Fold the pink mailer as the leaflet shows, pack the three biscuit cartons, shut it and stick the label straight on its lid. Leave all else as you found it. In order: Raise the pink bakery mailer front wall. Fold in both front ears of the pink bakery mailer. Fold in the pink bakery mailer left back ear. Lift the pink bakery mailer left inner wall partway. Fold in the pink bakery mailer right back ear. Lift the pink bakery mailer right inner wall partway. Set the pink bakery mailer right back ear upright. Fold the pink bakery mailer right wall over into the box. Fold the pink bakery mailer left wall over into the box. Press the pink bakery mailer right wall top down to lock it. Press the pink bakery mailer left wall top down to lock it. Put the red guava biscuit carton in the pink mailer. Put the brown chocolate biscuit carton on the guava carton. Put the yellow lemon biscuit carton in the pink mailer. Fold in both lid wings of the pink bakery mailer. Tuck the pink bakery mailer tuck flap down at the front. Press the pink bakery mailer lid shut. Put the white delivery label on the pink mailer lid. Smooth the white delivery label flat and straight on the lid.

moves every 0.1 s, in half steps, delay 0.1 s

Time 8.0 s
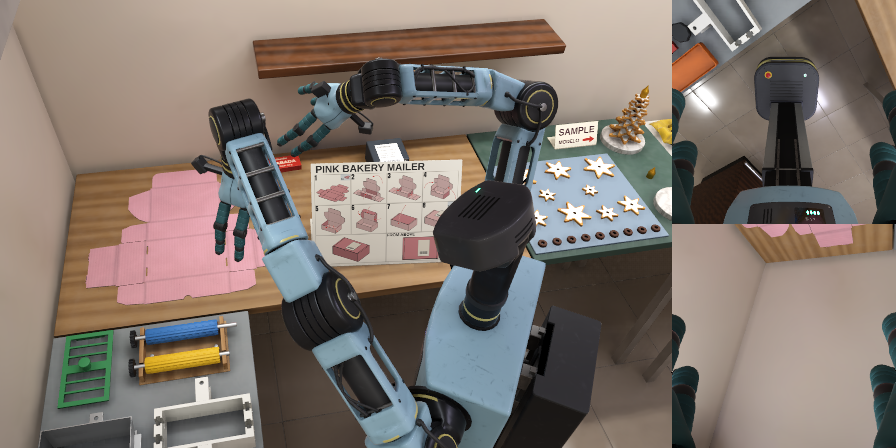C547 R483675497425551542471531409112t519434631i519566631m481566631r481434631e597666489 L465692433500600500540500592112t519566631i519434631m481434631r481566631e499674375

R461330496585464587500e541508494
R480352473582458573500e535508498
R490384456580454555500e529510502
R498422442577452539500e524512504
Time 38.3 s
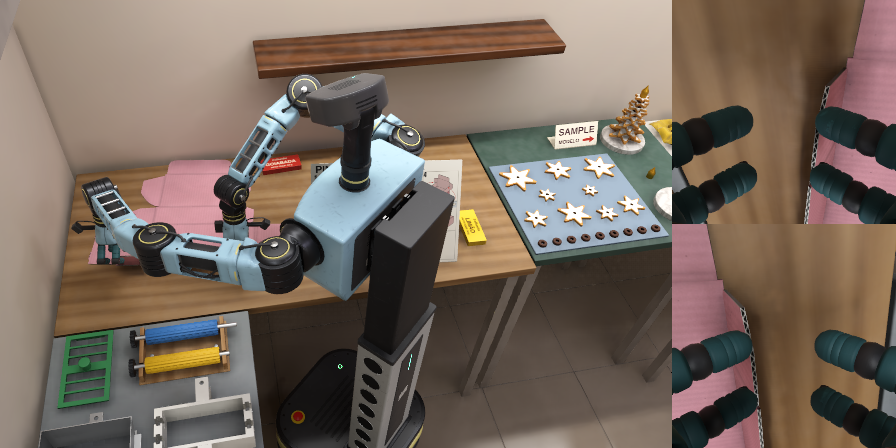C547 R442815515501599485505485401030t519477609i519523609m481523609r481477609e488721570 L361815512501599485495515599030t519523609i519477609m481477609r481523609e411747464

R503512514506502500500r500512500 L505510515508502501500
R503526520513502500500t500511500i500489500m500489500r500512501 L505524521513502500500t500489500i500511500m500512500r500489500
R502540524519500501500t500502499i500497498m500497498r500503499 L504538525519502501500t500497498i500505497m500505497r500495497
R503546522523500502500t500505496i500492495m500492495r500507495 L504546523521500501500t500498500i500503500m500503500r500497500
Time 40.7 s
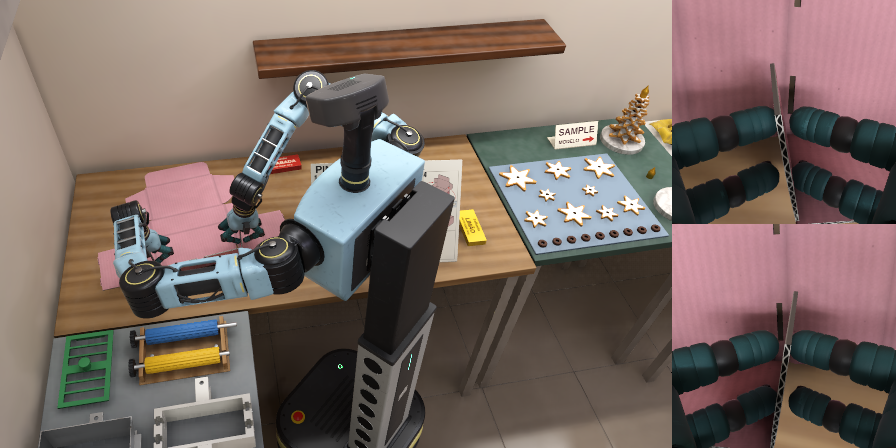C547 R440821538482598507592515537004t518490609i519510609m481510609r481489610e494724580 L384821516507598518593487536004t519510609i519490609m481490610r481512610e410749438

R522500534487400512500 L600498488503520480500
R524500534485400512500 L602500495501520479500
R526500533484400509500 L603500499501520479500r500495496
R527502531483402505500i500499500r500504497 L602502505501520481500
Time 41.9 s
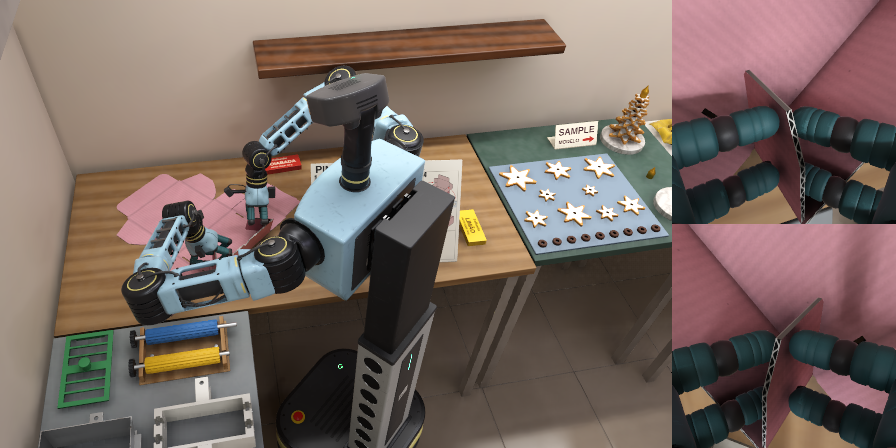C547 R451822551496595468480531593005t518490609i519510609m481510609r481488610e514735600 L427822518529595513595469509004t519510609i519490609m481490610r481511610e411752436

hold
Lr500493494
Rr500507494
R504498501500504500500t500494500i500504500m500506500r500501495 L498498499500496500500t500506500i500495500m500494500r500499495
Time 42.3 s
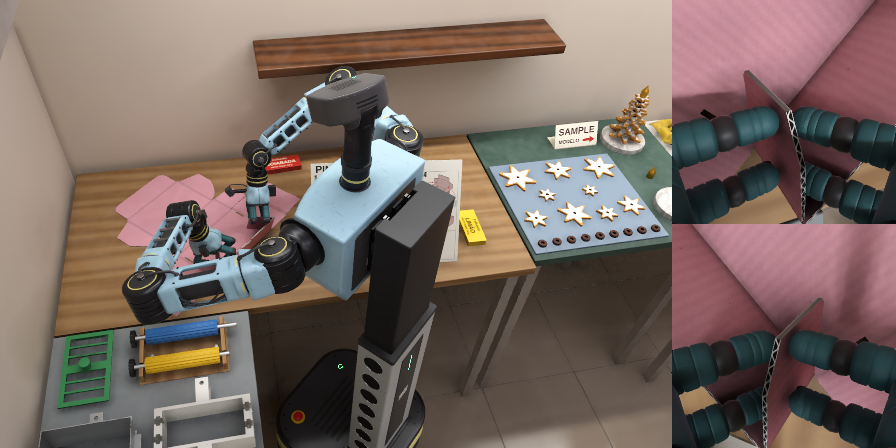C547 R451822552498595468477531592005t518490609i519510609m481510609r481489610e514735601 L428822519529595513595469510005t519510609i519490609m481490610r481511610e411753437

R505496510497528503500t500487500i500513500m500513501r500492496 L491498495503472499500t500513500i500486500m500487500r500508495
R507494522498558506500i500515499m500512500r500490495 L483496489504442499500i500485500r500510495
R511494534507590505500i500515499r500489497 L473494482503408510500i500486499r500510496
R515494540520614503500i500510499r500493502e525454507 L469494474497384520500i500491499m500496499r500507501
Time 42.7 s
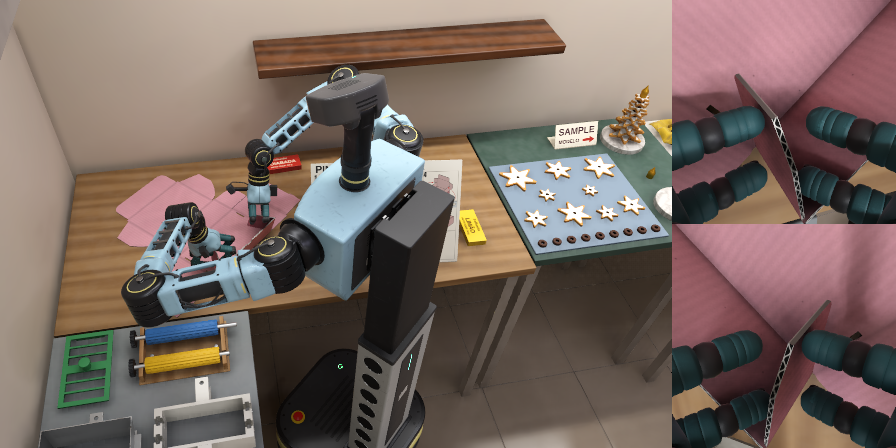C547 R451822554490594468494531595027t518478609i519522609m481521609r481482606e518733603 L427822518526594519591469527028t519522609i519478609m481479610r481518606e412752431

R522494540527628495500i500502500e507458498 L469494467487370525500i500498500r500504503
R526490535529632489500i500500501e494476493 L475490463480368525500i500500501r500502504
R529472526530618481500i500499501r500499502e478476485 L486472463472382524500i500501501e491486524
R532454516530596475500 L498454465465404519500
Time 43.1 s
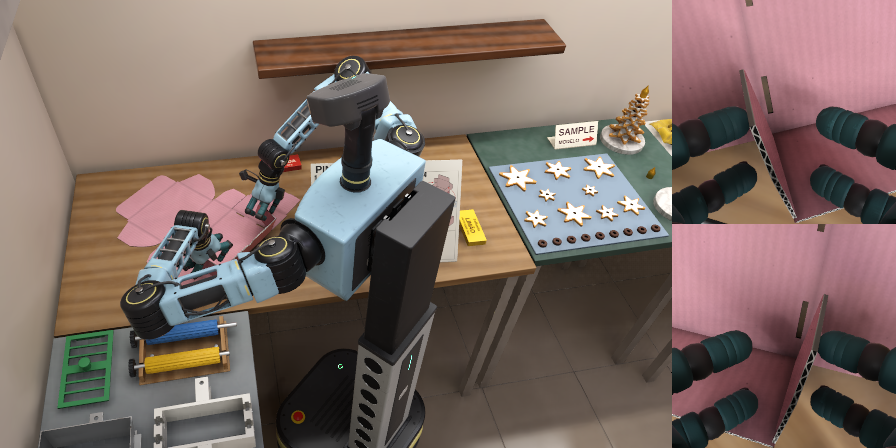C547 R455821561480598493557517580031t518477609i519524609m481523609r481477608e519728602 L421821513500598521555483582032t519523609i519475609m481477609r481523608e412750427

R533436503529566472500r500500501 L509436469464434517500
R525434494523536472500 L509434476466464511500
R493450491510500478500 L479452494483498500500
R457472491497470484500 L440476512500524487500
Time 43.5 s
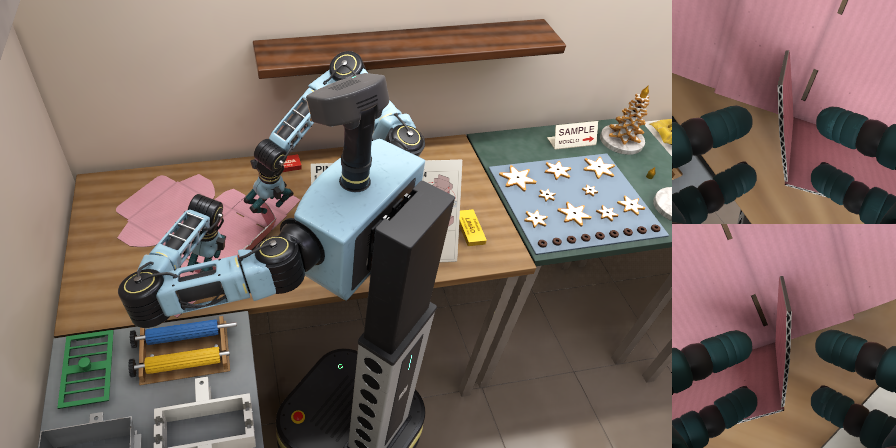C547 R459812562495599511583498556030t518477609i519523609m481523609r481477609e514722599 L421812508487599501524502597030t519523609i519477609m481477609r481523609e410747434

R426490492487452489500 L408494526515542476500
R411502493482446491500 L393504531523548472500
R404514495482454496500 L388516533527550472500
R401530496486464497500 L390528534529546472500
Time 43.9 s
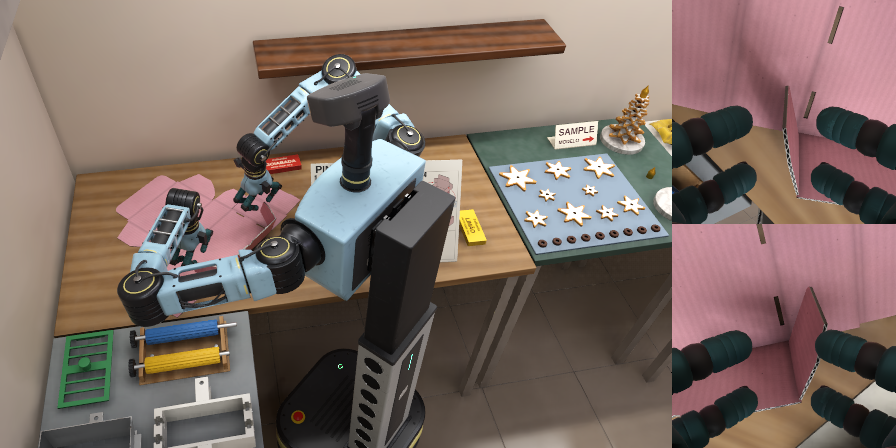C547 R448810561500600505567497574030t518477609i519523609m481523609r481477609e507726595 L408811512501600509543492590030t519523609i519477609m481477609r481523609e411747431

R403552498492478499500 L393546536531542473500
R408572501 L396564534532538476500
R424594504 L397578537532534476500
R443604505501498504500 L402584535532530477500
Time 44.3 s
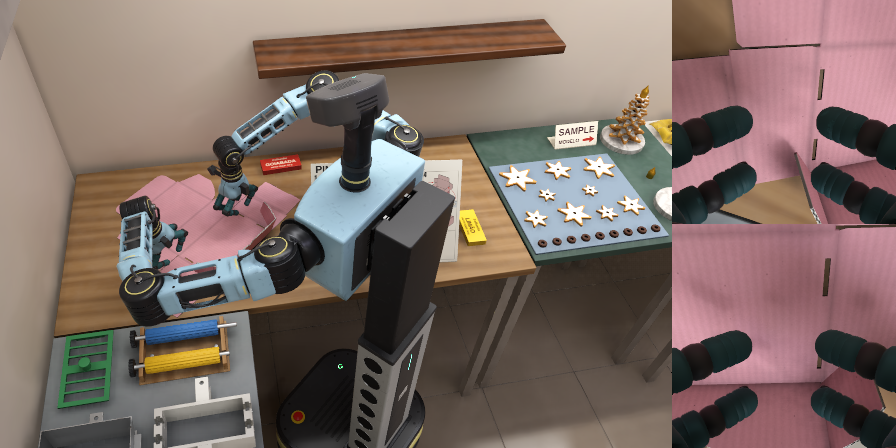C547 R434817561502600500558499582030t518477609i519523609m481523609r481477609e499734589 L393817517518596520558473577030t519523609i519477609m481477609r481523609e410751435

R469582504 L433564525524520486500
R486548503 L467536514
hold
L502502501
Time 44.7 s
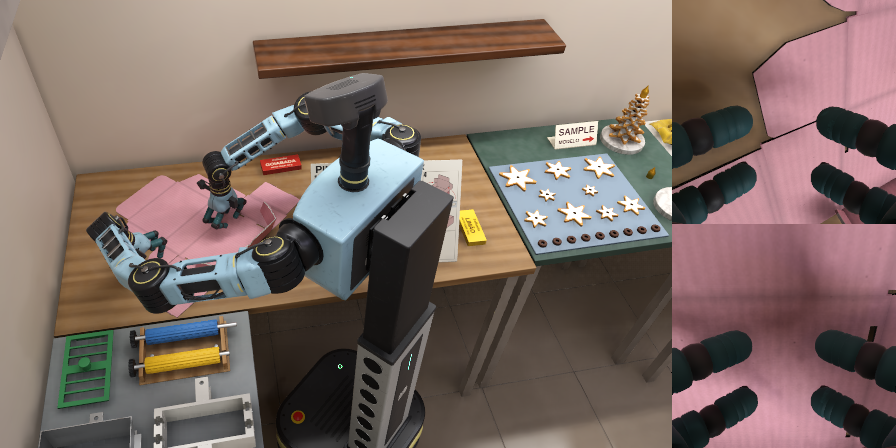C547 R426831562501600500557500582030t518477609i519523609m481523609r481477609e493744582 L380828521532590530563457564030t519523609i519477609m481477609r481523609e411758448

hold
hold
R502500501
hold
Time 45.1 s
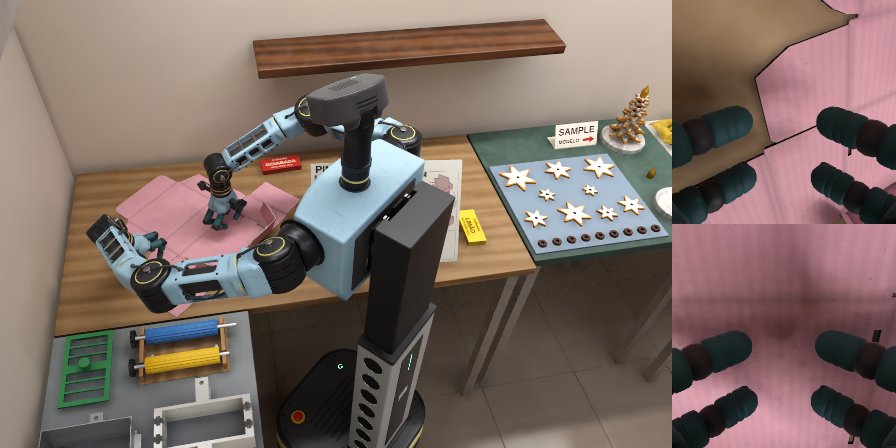C547 R426831561500600500557500582030t518477609i519523609m481523609r481477609e493744582 L380828521531590531564456563030t519523609i519477609m481477609r481523609e411758448

R504502499 L504500501
R506516500 L510520508498502499500
R506532502 L514540514499502497500
R506540502 L518540520497502497500
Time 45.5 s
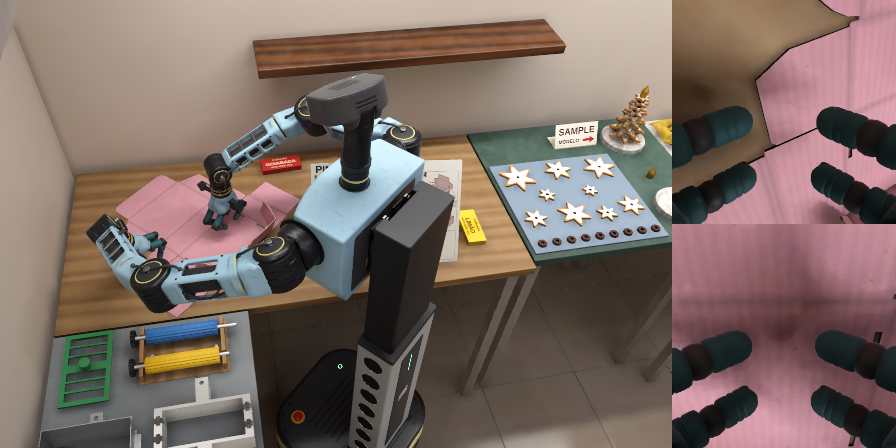C547 R426832561500600500557500582030t518477609i519523609m481523609r481477609e493746582 L381830522531590530564456563030t519523609i519477609m481477609r481523609e412760450

R506538502 L517526519499502497500
R504528501 L514510514498502499500
R506526500 L511504510501502498500
Rm500500501 L508500507507500494500
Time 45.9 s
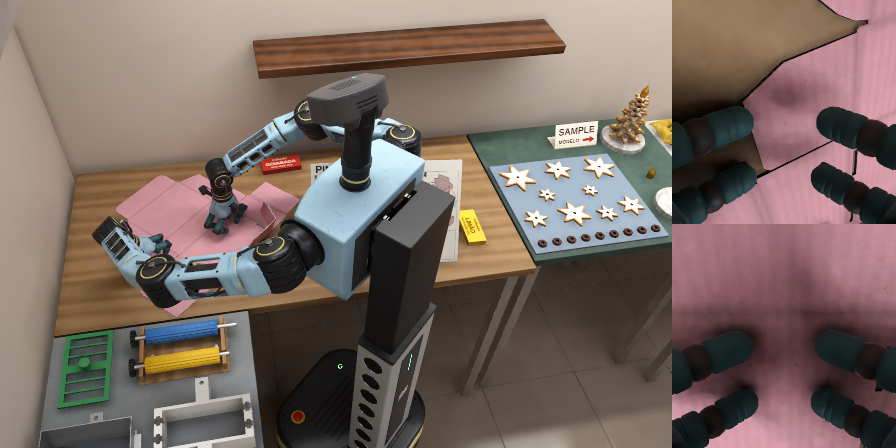C547 R426836562499600500557500582030t518477608i519523608m481523608r481477608e493747581 L382834524533590529564456563030t519523609i519477609m481477609r481523609e413761453

Rr500499502 L506498507515500488500
Rt500499502i500500502m500500502 L505492504527504491500
Rm500500503 L505488504538506501500
Rr500498503 L505488504546506519500i500502501
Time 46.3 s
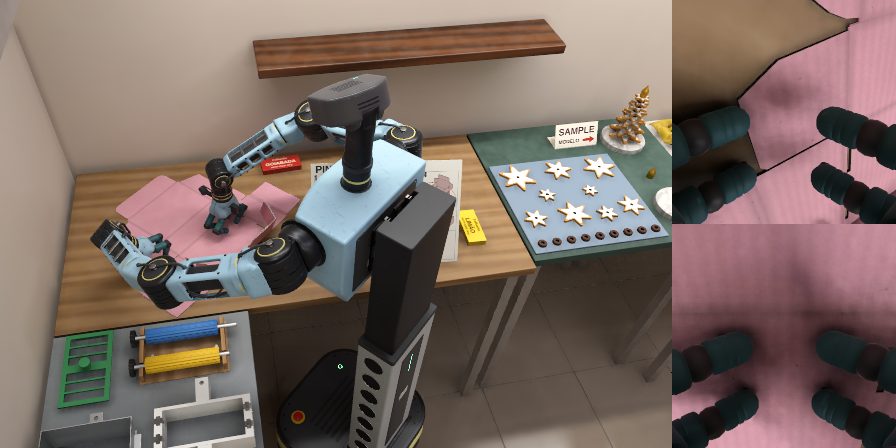C547 R426836562499600500557500582030t518478608i519523608m481523607r481478607e493748581 L383833525536586537562448558032t519523609i519475609m481477609r481523609e413763450

L507488505546498532500i500503500
Rt500498503i500499503r500498504 L507488511538474531500i500504499
Rm500500504 L504490518527450518500i500505498
L498490518516434502500i500506498m500499501
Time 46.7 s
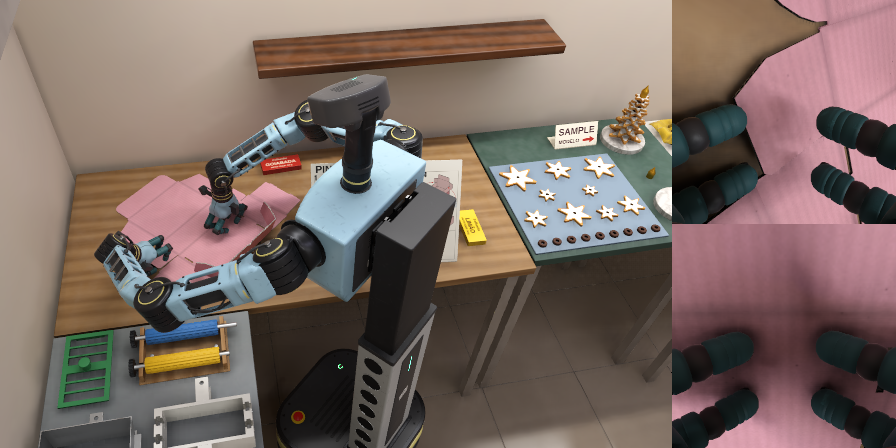C547 R426836562499600500557500582030t518478608i519523608m481523608r481478608e493748581 L383831525521580557568446550033t519523609i519474610m481477608r481523609e415764434

Rt500498503i500500503r500498504 L495490515507432488500e500482464
L498486512499458480500i500505499m500500501
Rt500498503m500501504 L504476512491488478500
R504524499 L510464514488506481500m500502500
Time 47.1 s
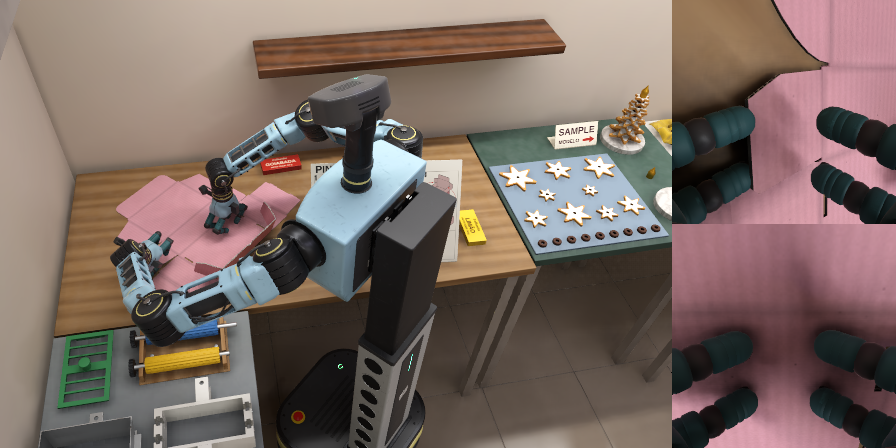C547 R426836562499600500557500582029t518477609i519523609m481522609r481477609e493748581 L382830528506577564546442567028t519523609i519479609m481475610r481523609e414762431

R504520499r500498504 L514454520489510483500i500501500
L521450529493510489500
L527450536496514494500i500499500
Ri500501502m500502503 L537454545494520493500i500498501
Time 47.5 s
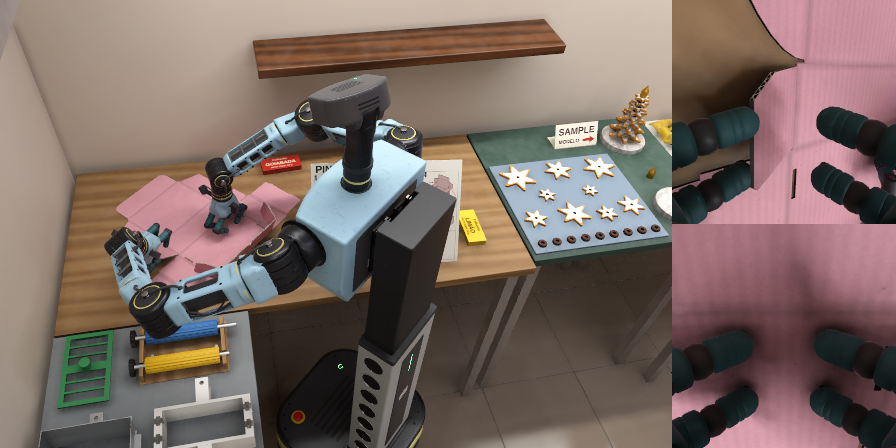C547 R426836562500600500557500582029t518477609i519523610m481522609r481477609e493748581 L383824530514579560544441568027t519523609i519480608m481476610r481523609e413760434

L542462554491524488500i500497501m500503498
Rr500497503 L543474563496522477500i500496502
L544488567500516466500
Rt501497502 L547502570505510470500i500497502
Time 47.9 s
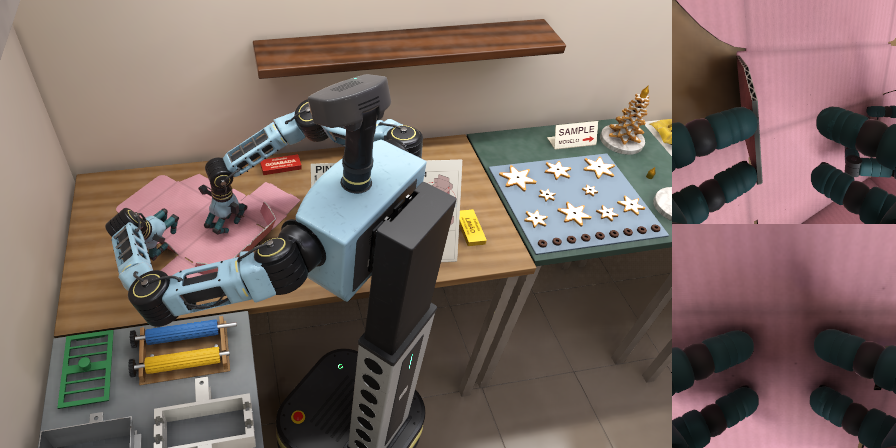C547 R426836562500600500557500582029t518477610i519523610m481522610r481477609e493748581 L390817538528579554548439564029t519523609i519478608m481477609r481523609e412759445

L547516570508506477500i500499501
Ri500501501 L543534563509502486500
Rm500503502 L535548551509500493500
Rr500497502 L524554534i500501499m500499500
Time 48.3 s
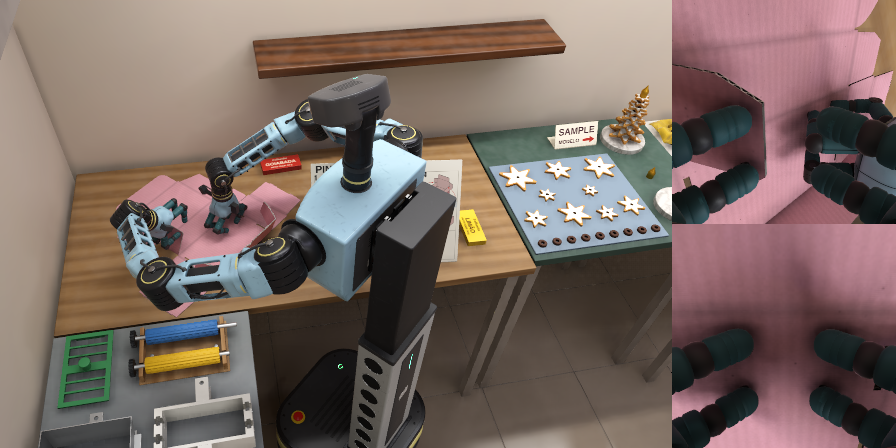C547 R426836562499600500557500582029t520478609i519523610m481522610r481477610e493748581 L398820549540573556541431560031t519523609i519476610m481478608r481523609e414764455

Rt499496502i500502501 L516554521
L509540512
L504526506
Rt499496502i500502501 L501514503500500500500
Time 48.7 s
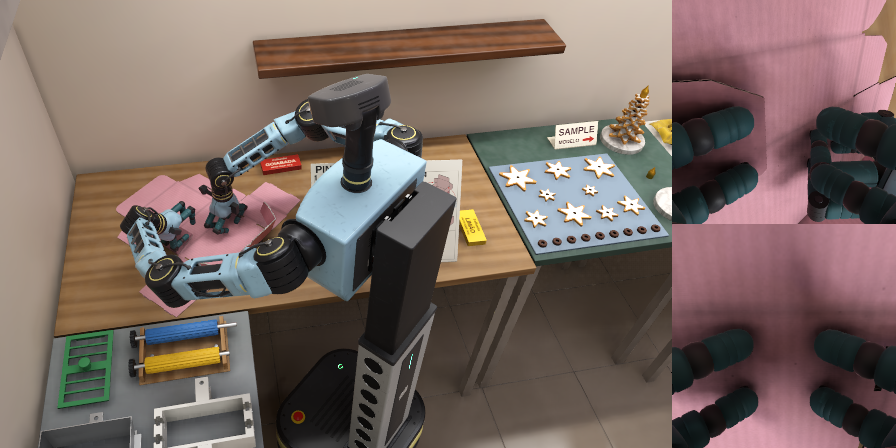C547 R426836562499600500557500582029t519477609i519523609m481522609r481477609e493748581 L400827553540571558541430558030t519523609i519478608m481478608r481523609e416767458

Rm500504503 Li500499501m500499501
hold
Rm500504503
Rr500496503
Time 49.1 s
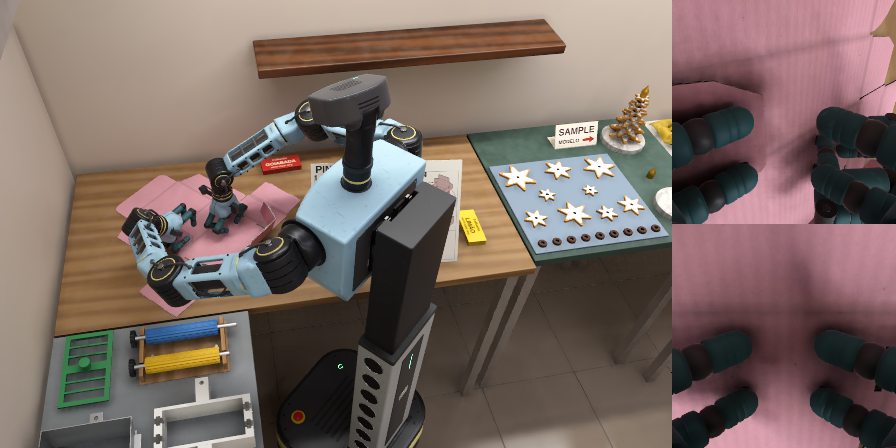C547 R426836562500600500557500582030t519477609i519523609m481523609r481477609e493748581 L400828553540571558541430558030t519523609i519477609m481477609r481523609e416768458

L500500500
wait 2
Rt500496503
Ri500503502r500496504
Rm500505504 L497502501
hold
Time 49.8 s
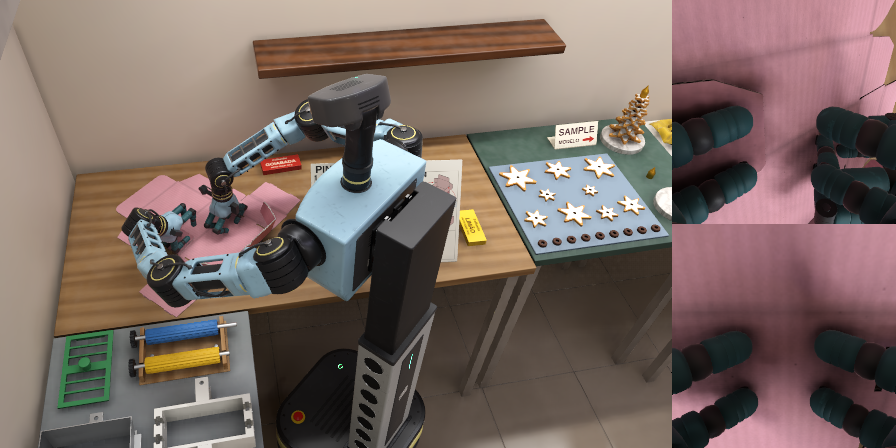C547 R426836562500600500557500582030t518477609i519523609m481523609r481477609e493748581 L400828553540571558541430558030t519523609i519477609m481477609r481523609e416768458

hold
hold
hold
L498484495
L492464486
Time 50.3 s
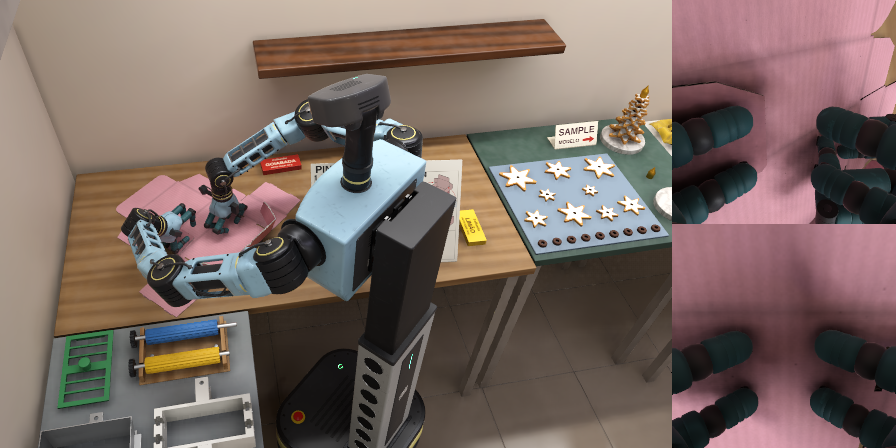C547 R426836562500600500557500582030t518477609i519523609m481523609r481477609e493748581 L400829553540571558541430558030t519523609i519477609m481477609r481523609e416768458

Ri500503503m500506504 L485450477497502501500
Rr500495504 L476446466494502504500
L468450454492502505500
L460458445489500507500
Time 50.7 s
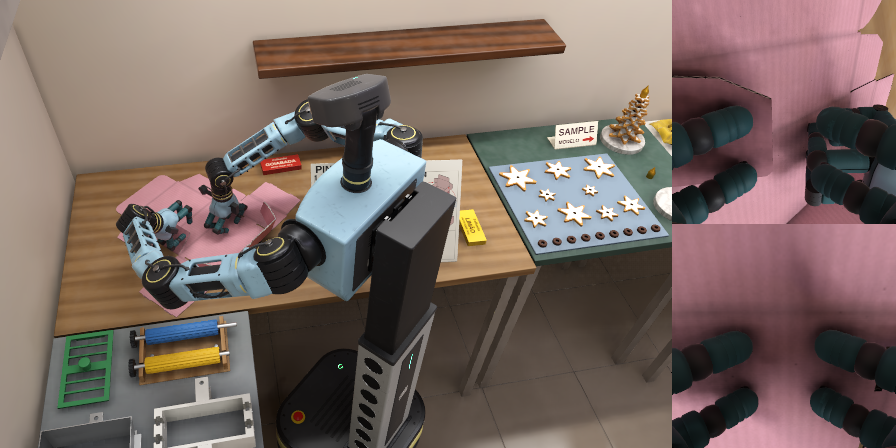C547 R426836562500600500557500582030t518477609i519523609m481523609r481477609e493748581 L397821549539573556542431559030t519523609i519477609m481477609r481523609e413763453

L457466442490500505500
L456474435489500507500
L464486412483500513500
L471500387474502518500
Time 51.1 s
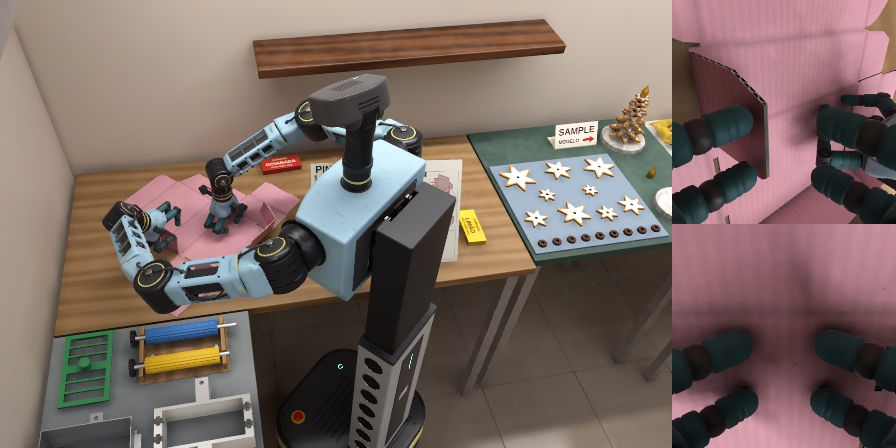C547 R426836562500600500557500582030t518477609i519523609m481523609r481477609e493748581 L391816539536577552544436563030t519523609i519477609m481477609r481523609e412759446

L480512367469504521500
L487522361472508519500e504468412
L492536359478514513500
Rr500494505 L495546362486520508500
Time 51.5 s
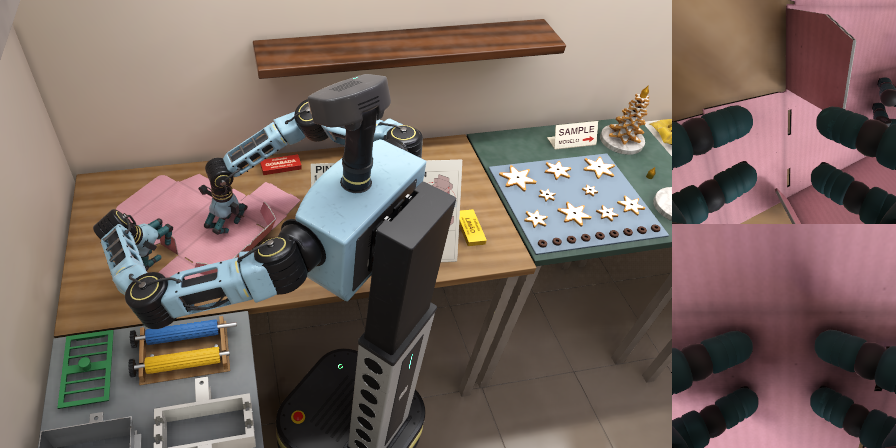C547 R426836562500600500557500582030t518477609i519523609m481523609r481477609e493748581 L387817521529587541551450570030t519523609i519477609m481477609r481523609e412755435

Ri500504503m500507505 L497556363492526504500
Rt500495504 L499558370496528501500
L500542406
L500524447498512499500
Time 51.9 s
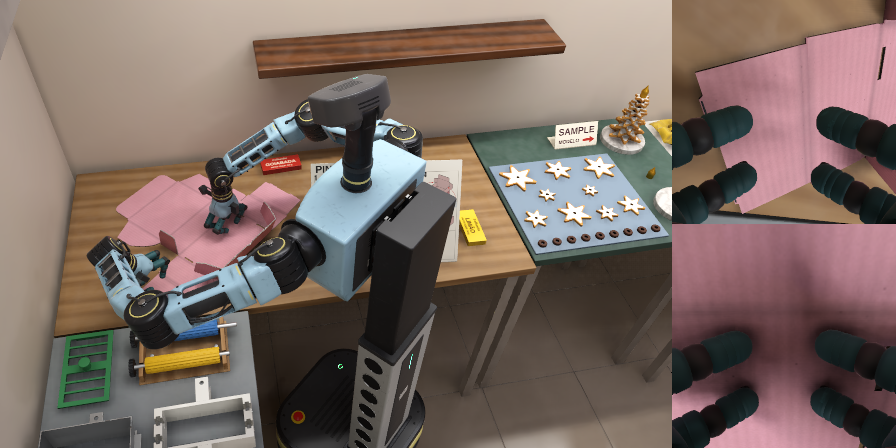C547 R426836562500600500557500582030t518477609i519523609m481523609r481478609e493748581 L387825498530590533561456566030t519523609i519477609m481477609r481523609e415754422

Rt501495503
Ri500503502r500493504
hold
Rm500507504
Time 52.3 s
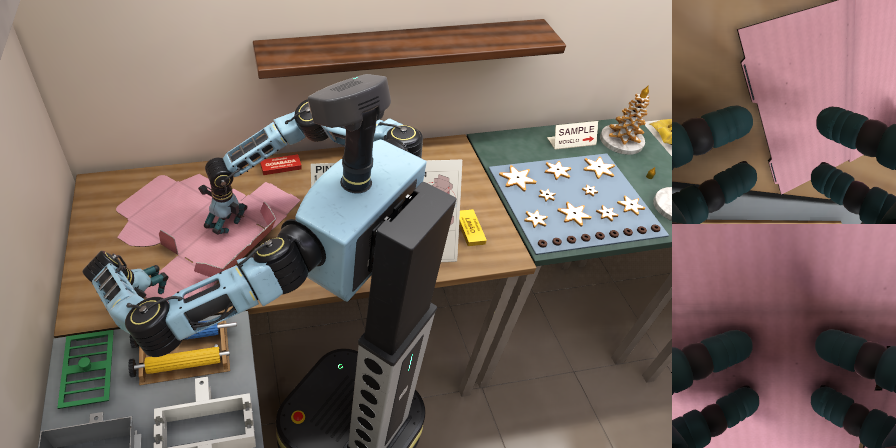C547 R426836562499600500557500582030t519477609i519523609m481523609r481478609e493748581 L387828491531590531564456563030t519523609i519477609m481477609r481523609e416754419

L507508498
R506524500r500492504 L517520489
R506526500t499495503 L524532487
L525536494498500499500
R506528500m500507504 L523530506497502497500
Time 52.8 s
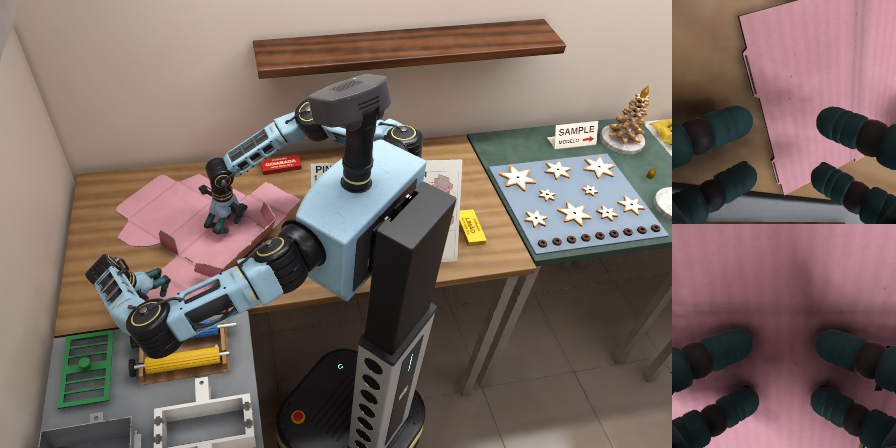C547 R426836562499600500557501582030t519477609i519523609m481523609r481478609e493748581 L389831490531590531564456563030t519523609i519477609m481477609r481523609e417755418

Ri500503502r500492504 L520520516
L515510518
L512506515498502499500
Ri500503502r500492504 L507502511502502494500
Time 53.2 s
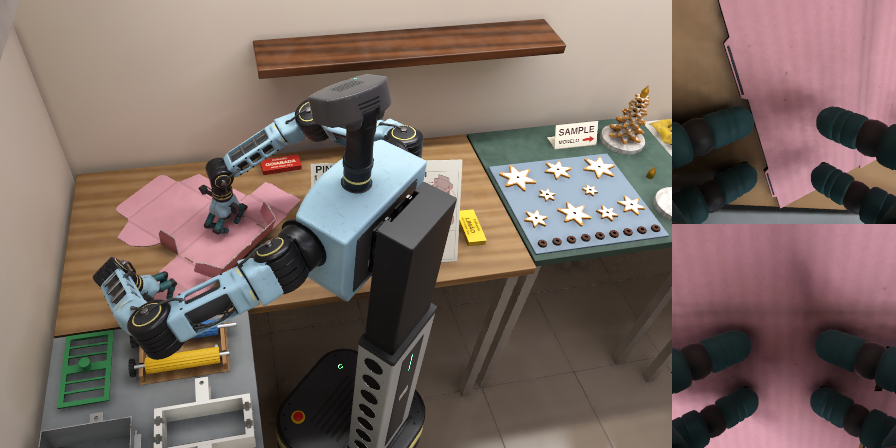C547 R426836562499600500557501582031t519476609i519523609m481523609r481477609e493748581 L392834491533590529564456563030t519523609i519478609m481477609r481523609e417756419

L505500508510502489500
R504526499 L504496506521502489500
L505490504534504493500
Rt500496503 L505488504546506513500
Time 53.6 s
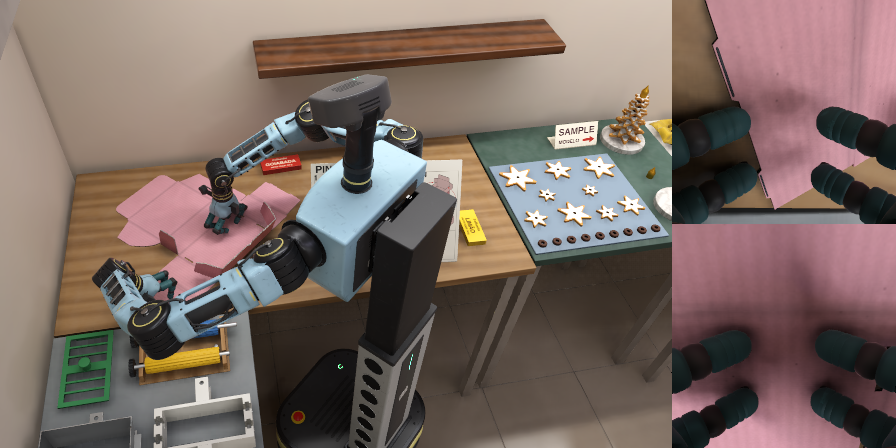C547 R426836562499600500557500582031t519476609i519523609m481523609r481477609e493748581 L392833492536588533563452561031t519523609i519476608m481477609r481523609e417756419

Rr500491504 L507486505557504538500i500502501
L505488508553486547500i500504500
L504490518542454537500i500505499
Rt499496503 L498490523524426511500i500506498
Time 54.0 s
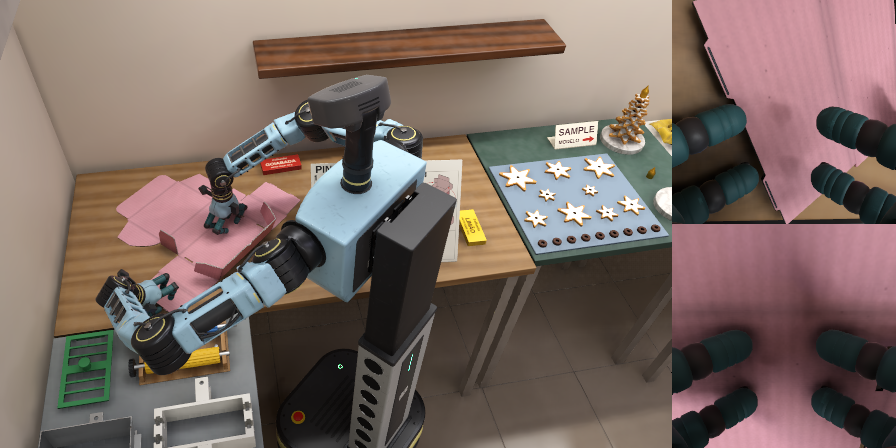C547 R426836562499600500557500582031t519477609i519524609m481523609r481477609e493748581 L392832492524580555571447546034t519523609i519473611m481478608r481523609e422754409

L492490523506410483500
L489488517488422462500i500506498
R506522500i500502502m500507505r500493505 L492486516474452448500i500504498
R506520500 L504482518471498447500
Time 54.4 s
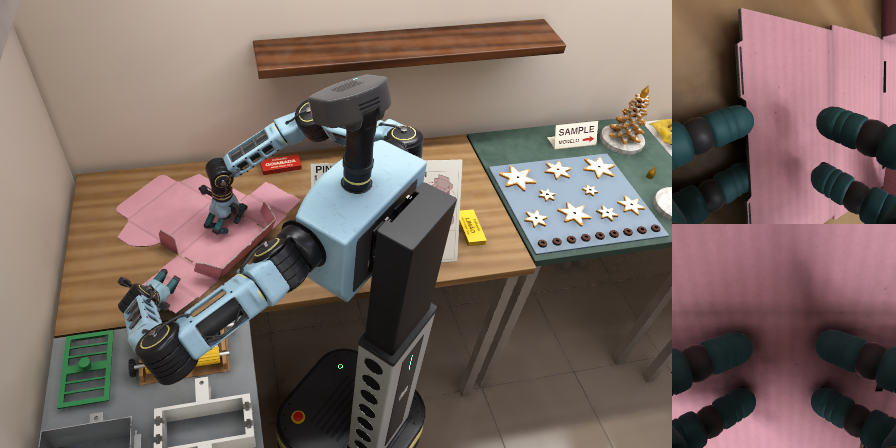C547 R426836562499600500557501582030t517477609i519523609m481523609r481476609e493748581 L391830495499577564541442570029t519523609i519479609m481476610r481523609e425750404

L523470525478548456500e458522568
L534456534493568468500i500499501
Rr500494505 L540444542506556479500
Rt501495503r500494504 L543440552512532483500i500499504m500503498
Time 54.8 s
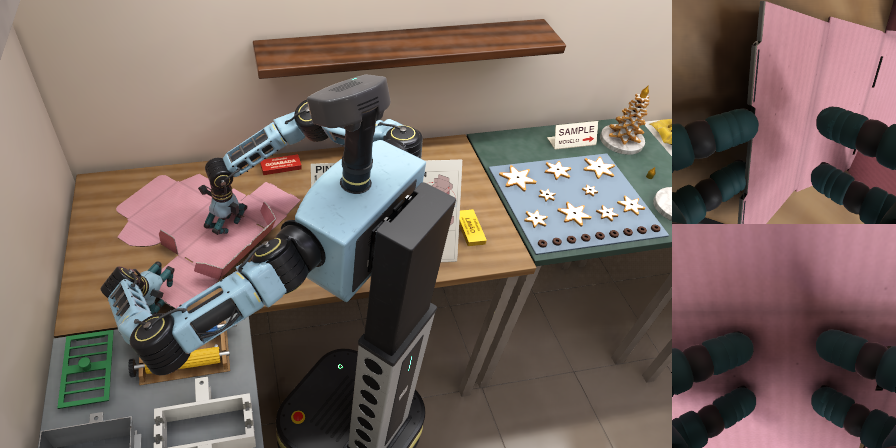C547 R426836562500600500557500582030t517477609i519524609m481524609r481476609e493748581 L392826496524581553539442571028t519523609i519480605m481474611r481523609e421752410

L546436561511514487500i500498505
Rt501495503 L544430561512504490500i500499503
Rr500495504 L548432562512502491500
Ri500501501 L548442567509500493500
